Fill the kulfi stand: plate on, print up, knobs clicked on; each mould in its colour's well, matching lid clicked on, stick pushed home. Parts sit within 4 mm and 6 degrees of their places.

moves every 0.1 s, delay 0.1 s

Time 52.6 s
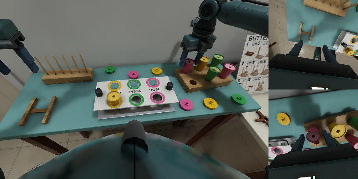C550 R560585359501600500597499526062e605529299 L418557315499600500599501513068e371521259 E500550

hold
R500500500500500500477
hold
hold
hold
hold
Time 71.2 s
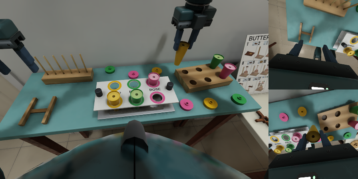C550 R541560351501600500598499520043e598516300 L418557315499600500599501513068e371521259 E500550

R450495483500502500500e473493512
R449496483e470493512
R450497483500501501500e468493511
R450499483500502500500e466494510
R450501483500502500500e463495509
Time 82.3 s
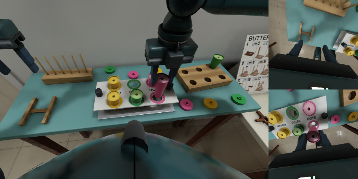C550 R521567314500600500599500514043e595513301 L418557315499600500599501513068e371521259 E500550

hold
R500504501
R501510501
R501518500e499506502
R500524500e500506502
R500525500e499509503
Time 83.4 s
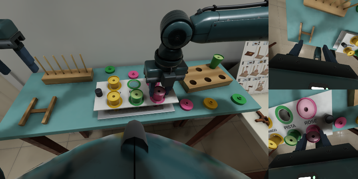C550 R521583315500600500599500514043e595519303 L418557315499600500599501513068e371521259 E500550

hold
hold
R500502500500500499519
hold
hold
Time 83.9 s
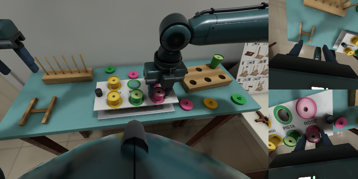C550 R521584315500600500599500514053e595520303 L418557315499600500599501513068e371521259 E500550

hold
R500494500
R500484500
R506475504
R517469512
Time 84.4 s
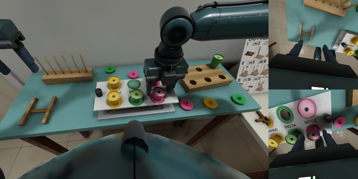C550 R521579315501600500599499514062e595518303 L418557315499600500599501513068e371521259 E500550

R529473520499499500500
R538480526499498500500
R543488529500498500500e524501482
R544492530500498500500e521502483
R546495532500498500500e517505486
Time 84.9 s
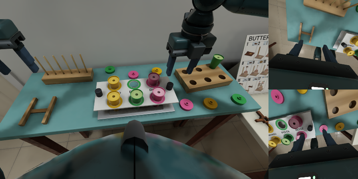C550 R540568328500600499599500517062e606516295 L418557315499600500599501513068e371521259 E500550

R545498532500498500500
R546500531501497499500
R545502531501497499500
R545503531500498499500
R545504531500498499500e501503500
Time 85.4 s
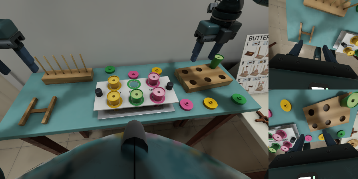C550 R565567346500600499598500521062e613520289 L418557315499600500599501513068e371521259 E500550

R545506532501498499500e499502502
R544508532501498499500e496504505
R543511530e493506509
R540513528e491506510
R531514523501499500500
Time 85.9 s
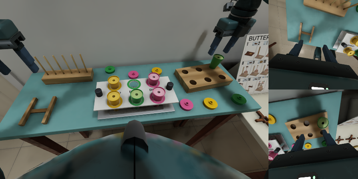C550 R590572363501600499597500524062e612523291 L418557315499600500599501513068e371521259 E500550

R518514514
R507510507
R502505503
hold
hold
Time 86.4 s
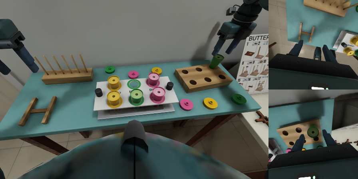C550 R597577369501600499597500525062e609525295 L418557315499600500599501513068e371521259 E500550

hold
hold
R500505500
R499510500
R499515500
R500516500
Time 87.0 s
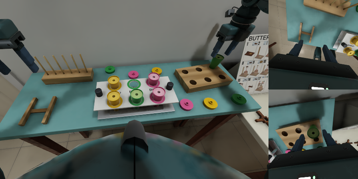C550 R597579368501600499597499525062e609526295 L418557315499600500599501513068e371521259 E500550

R501512500
R500508500
hold
R500501500
hold
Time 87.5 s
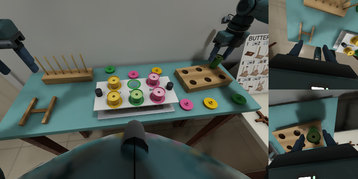C550 R596585368501600500597499525062e609529295 L418557315499600500599501513068e371521259 E500550

hold
R500500500500499500477
hold
hold
hold
hold
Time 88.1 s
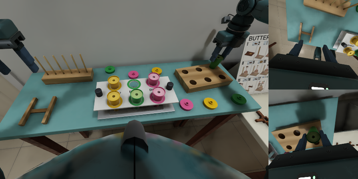C550 R597585369501600500597499526044e609529295 L418557315499600500599501513068e371521259 E500550

hold
R500498500500500500495
R500490500
R499480500
R495470498500501500500
R488464495e498483499
R474466491e498482498
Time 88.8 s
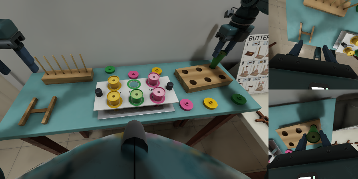C550 R596577368501600500597499525043e609526294 L418557315499600500599501513068e371521259 E500550

R462471486499501500500e498484497
R455477484499502500500
R453481483
R452484482500502500500
R451486482
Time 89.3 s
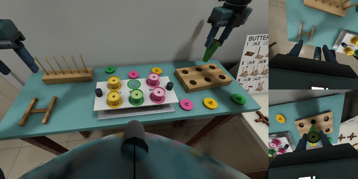C550 R576562361501600499597499523043e608518294 L418557315499600500599501513068e371521259 E500550

R450489482500502501500e488490507
R451491482e486488507
R450492482500502500500
R450494482499502500500
R450495482499502501500
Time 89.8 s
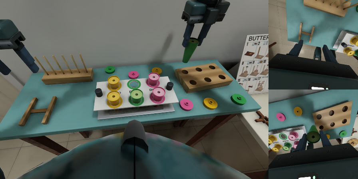C550 R548556350501600500598499519043e600513298 L418557315499600500599501513068e371521259 E500550

R450497482500502501500
R450500481e473491511
R450502481500501500500
R450505482500502500500
R452510483
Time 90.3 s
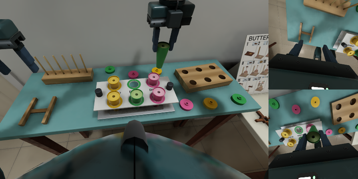C550 R520555339501600500599499516043e586509304 L418557315499600500599501513068e371521259 E500550

R457518485
R466523487e476505508
R479521492
R491516497
R498509499
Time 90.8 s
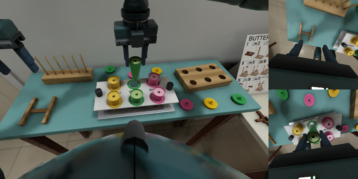C550 R500564331501600500599499515043e571511309 L418557315499600500599501513068e371521259 E500550

R500503500
R500500500500501500500
R500500500
hold
hold
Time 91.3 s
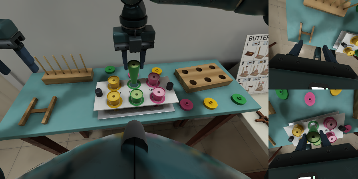C550 R499567331501600499599499514043e571512310 L418557315499600500599501513068e371521259 E500550

R500504500
R500509500
R500517500
R500523500
R500525500
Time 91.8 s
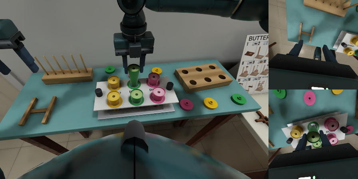C550 R499573331501600499599499514043e571514310 L418557315499600500599501513068e371521259 E500550

R500523500
R500518500e501505501
R500513500
R500507500
R500505500
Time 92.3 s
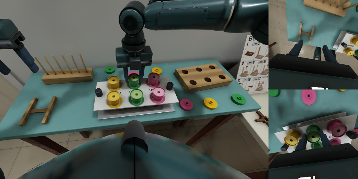C550 R499583331501600499599499514043e571519311 L418557315499600500599501513068e371521259 E500550

R500503500
R500501500
hold
hold
R500501500500500500525
hold
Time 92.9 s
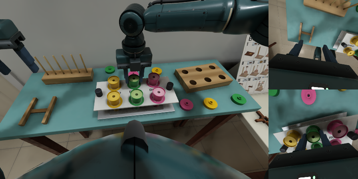C550 R499584331501600500599499514045e571520312 L418557315499600500599501513068e371521259 E500550

hold
hold
hold
hold
R500494500 L505502502
R500485500 L513505507
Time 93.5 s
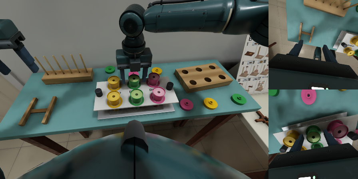C550 R499584331501600500599499514068e571520312 L418557315499600500599501513068e371521259 E500550

R504473500 L524508513
R511462499 L535512520
R522463496 L543515524
R537474493e535487486 L545516525
R548487492e545494482 L545516524
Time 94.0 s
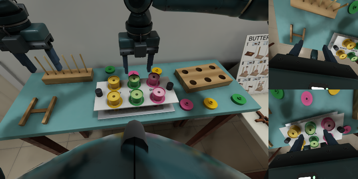C550 R504569330501600500599499514068e576513309 L433563324499600499599501513068e378517273 E500550

R552498491e547502480 L545516524e531494535
R552507491e546508478 L544517524e534496534
R552513491e545511475 L544518524500500499500e536500533
R550517491e542514473 L544517524e538503531
R549519491e539516471 L543517525e539505528
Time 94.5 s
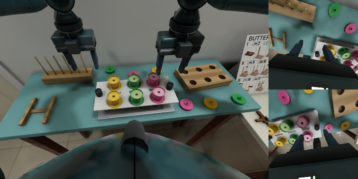C550 R532568326500600500599500514068e602515297 L457573337499600499599501513068e396515293 E500550

R549521491e537517468 L543519525e542508526
R548523492e533517466 L543520524e544509524
R547525492 L543520524
R546527492500501500500 L542521524
R544529493 L540523522
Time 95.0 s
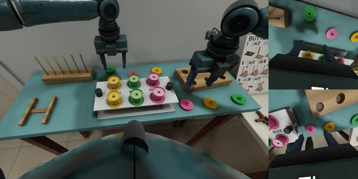C550 R559581321500600499599500514068e622524280 L481583351499600499599501513068e420520307 E500550

R539530493 L536525520
R529526494 L527523516
R517520497 L515518510
R508512499 L505511505
L501505502
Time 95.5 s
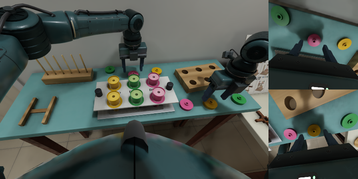C550 R577595318500600499599500513068e630532265 L498595360499600499599501513068e440529313 E500550

R500501500
L500500500
hold
hold
L499508500
L500515500
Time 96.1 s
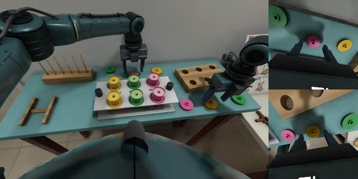C550 R578596318500600499599500513068e630533265 L499597360500600500599500513068e441530313 E500550

L500516500e502504500
L500512500e502502500
L500506500
hold
hold
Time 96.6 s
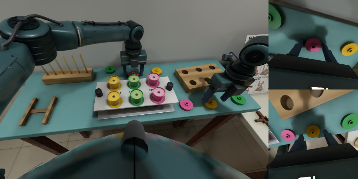C550 R578597318500600499599500513068e630533265 L498604360500600500599500513068e442533313 E500550

hold
L500500500500499500460
L500500500500499500460
L500500500500500500460
L500500500500501500460
L500500500500500500460
L500500500500500500490
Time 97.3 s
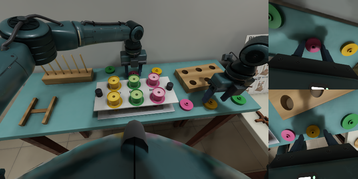C550 R578597318500600499599500513068e630533265 L498604360500600500599500513051e442533313 E500550

L500495500500500500490
L500485500500500500490
L503473496
L507462491
L511455485
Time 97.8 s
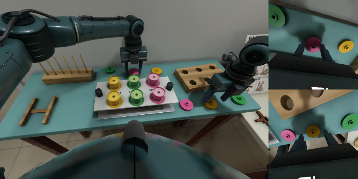C550 R578597318500600499599500513068e630533265 L499597360500600500599500513051e441530313 E500550

L516457478e502474496
L521464472e505475495
L525470467e507480495
L526477465e510484496
L526485465e512487496
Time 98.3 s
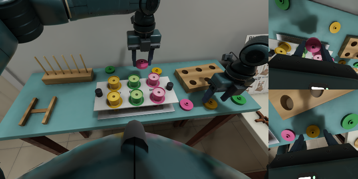C550 R578597318500600499599500513068e630533265 L509576347500600500599500513051e443517310 E500550

L522493471
L514501481
L507504491
hold
hold
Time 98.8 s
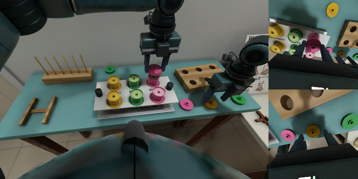C550 R578596318500600499599500513068e630533265 L519572334500600500599500513051e447513309 E500550

L500501501
hold
hold
hold
hold
R500508500500499500500 L500505499
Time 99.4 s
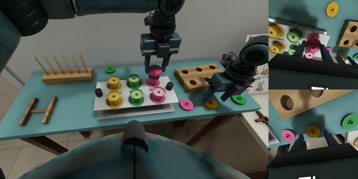C550 R578596318500600499599500513068e630533265 L519573334500600500599500513051e448514309 E500550

R499516500 L500511499
R499517500 L500512500
R500512500 L500510500
R500506500 L500508499
R500502500 L500508500
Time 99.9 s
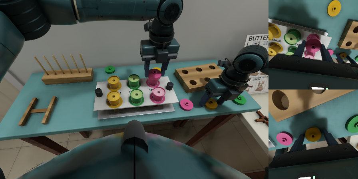C550 R578603318500600499599500514068e630534266 L519578334500600500599500513051e447516310 E500550

L500509500
L500509500
L500509500
L500513500
L500513500
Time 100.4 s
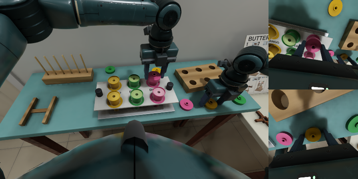C550 R578603318500600500599500514068e630534266 L519581334500600500599500513051e447518311 E500550

L500512500
L500507500
L500502500
L500501500
hold
hold
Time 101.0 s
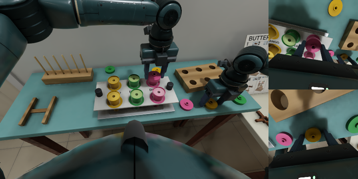C550 R578603318500600499599500514068e630534266 L519580334500600500599500513051e447518311 E500550

hold
R500500500500500500460 L500501500500500500517
R500500500500500500460
R500500500500500500460
R500500500500500500460
R500500500500500500460
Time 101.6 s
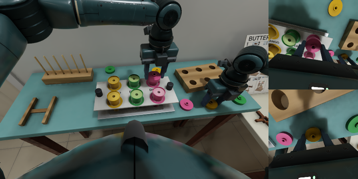C550 R578603318500600500599500514052e630534266 L519580334500600500599500513051e447518311 E500550

R500500501500500500490
R500500500500500500490
R500500500500500500490
R500499500 L500498500
R499491500 L500490500
R495481500e499491502 L497482499e498488497
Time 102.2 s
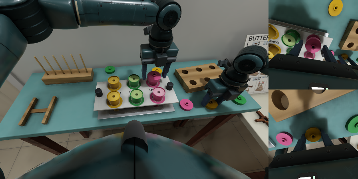C550 R578603318500600499599500514051e630534266 L519580334500600500599500513068e447518311 E500550

R485471499 L485476497e486484496
R473465498 L472474496e472485496
R463466497 L460477494e460487494
R458471497 L452483492e453488491
R455476496 L449488491
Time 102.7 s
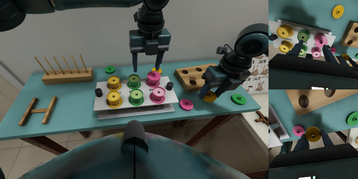C550 R567588317500600500599500514051e627528272 L508568332500600500599500513068e436510308 E500550

R452479496 L449490491
R452483496 L449492491
R452485497 L449493491
R450486496 L448493491e455501476
R450487496e460483529 L448494491e457502473
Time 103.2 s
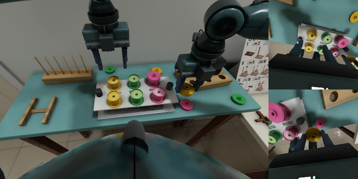C550 R541577315501600500599499514051e612520291 L480563327500600500599500513068e409509299 E500550

R450489496 L448495491e459506472
R450491496 L448496491e462508470
R450492496 L449496491
R450493496 L448496491
R449495496 L448496491
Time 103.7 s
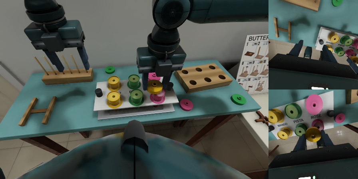C550 R513571312501600500599499514051e587512305 L451560321500600500599500514068e386513282 E500550

R450498496500500500500 L448496491500500501500
R453502496 L451496491
R458504497e458498504 L456497492
R471507498 L468498495
R485508499 L480499497
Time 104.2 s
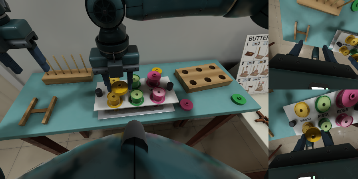C550 R487570310501600500599499514051e561510310 L423558316500600500599500513068e373521263 E500550

R495506500 L492499499
L498500500
R500501500 L500500500
hold
hold
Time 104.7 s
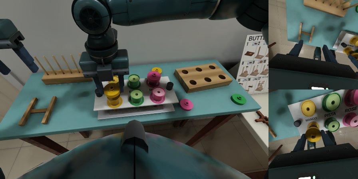C550 R482573309501600500599499514051e557511310 L418557315500600500599500513068e371523259 E500550

hold
hold
R501505500
R501511500
R501512500
R500510500
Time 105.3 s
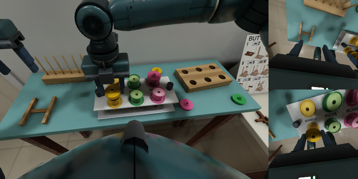C550 R483576309501600500599499514051e557512311 L418557315500600500599501513068e371523259 E500550

R500509501
R500508500
R500508500
R500510500
R500510500
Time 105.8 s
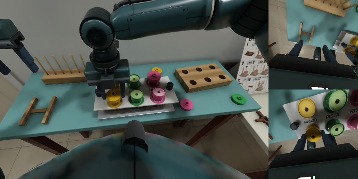C550 R483580310500600500599500514051e557515312 L418557315499600500599501513068e371523259 E500550

R500513500
R501514500
hold
R501508500
R501503500
R501502500
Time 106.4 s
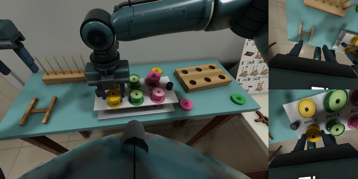C550 R482580310500600500599500514051e557515312 L418557315499600500599501513068e371523260 E500550

hold
hold
hold
R500501499500500499517
hold
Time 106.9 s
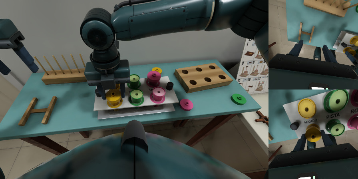C550 R483580310500600500599500514051e557515312 L418557315500600500599500513068e371523259 E500550

hold
R500500500499500500500
R500499501
R500491501
R503481500500499500500
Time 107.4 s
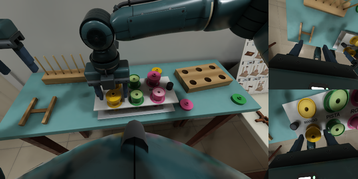C550 R483580309501600499599499514068e557515312 L418557315500600500599501513068e371523259 E500550

R514475501500494500500e516485495
R528474503500489500500
R539477504500485500500
R545484504500483500500
R546491504500482500500
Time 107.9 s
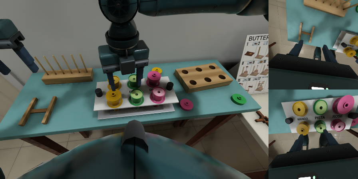C550 R496567311500600500595500532068e569510309 L418557315500600500599500513068e371523259 E500550

R547496504500482500500
R547499504500482500500
R548502504500482499500e543508482
R549507505500483499500e541510479
R550511505500485499500e542515476
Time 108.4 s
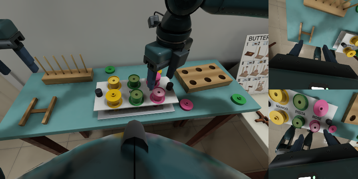C550 R523566314500600500578500562068e594515302 L418557315500600500599500513068e371523259 E500550

R549518504500491500500e538518474
R545524504500496500500e535518473
R540531503
R533537503
R524541502
